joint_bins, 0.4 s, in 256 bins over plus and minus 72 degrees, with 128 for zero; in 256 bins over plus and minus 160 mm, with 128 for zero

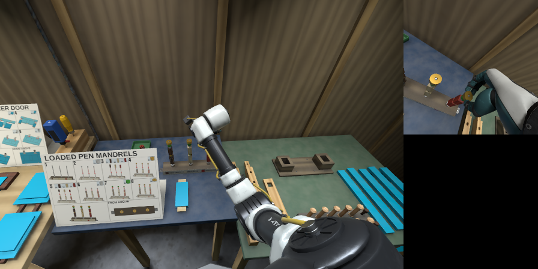R joints 25 20 93 1 -85 31, 539 -406 1004, 1 1 -100, 83 -55 0, 16, tips 13 30 124, 24 62 125, 6 61 125, -10 42 56, -22 42 51. Torso joints 447. Base. Head -33 41. Camera 62 -52 1557, 63 -41 -66, -55 -84 0

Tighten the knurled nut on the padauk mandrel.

148 113 93 85 105 193 4 128 128 128 128 128 128 128 128 128 128 128 128 128 128 128 128 128 128 128 128 128
